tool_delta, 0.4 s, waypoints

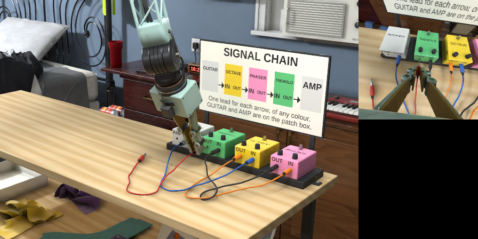R 57 571 1594, 31 88 37, 77 0 -64, 12. Camera 640, 0 29 96, 100 -1 0

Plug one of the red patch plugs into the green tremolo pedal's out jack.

R519502510499500500488
